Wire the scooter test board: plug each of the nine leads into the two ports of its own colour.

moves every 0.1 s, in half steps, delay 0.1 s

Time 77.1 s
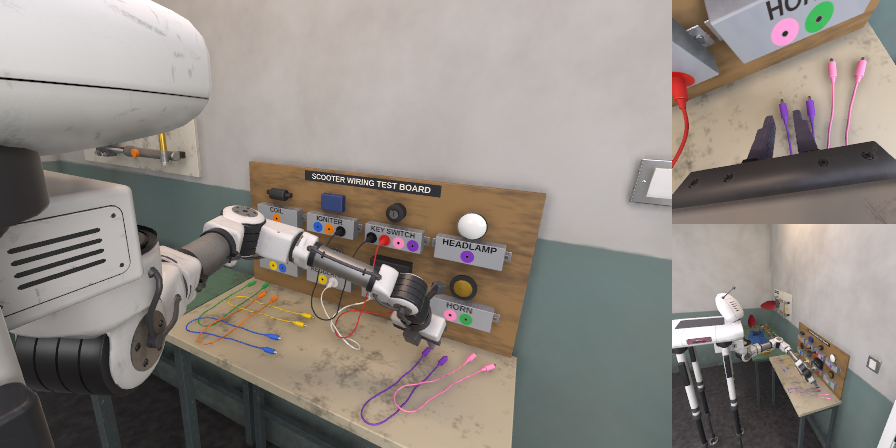C517 R561635425536581546578501438025e454560415

R502500501
R500500500
hold
hold
R503508506498502499500
R506518513
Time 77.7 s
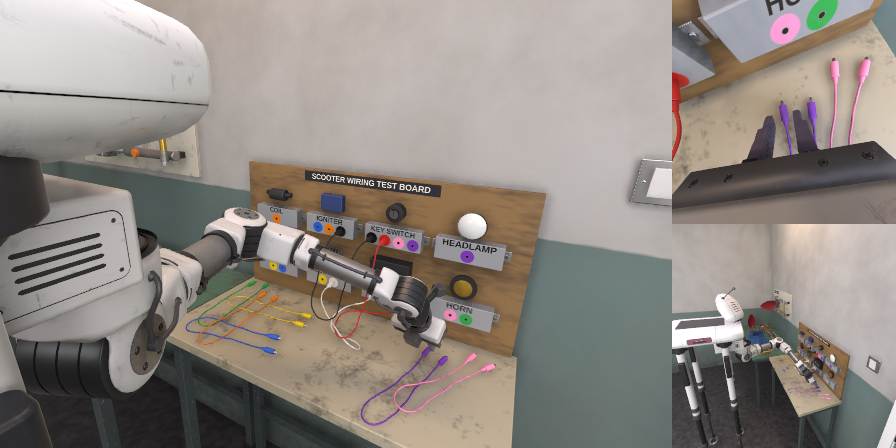C517 R561636426536581546578501438025e454561415

R506528513497502501500
R507530509
R504524505
R503516502
R502508501
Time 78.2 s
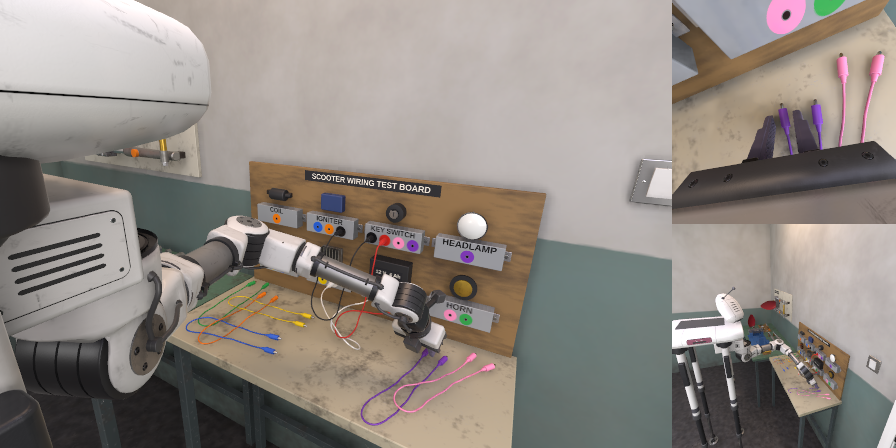C517 R563643428536582544577500436025e455565415

hold
hold
R500500500500500500474
hold
hold
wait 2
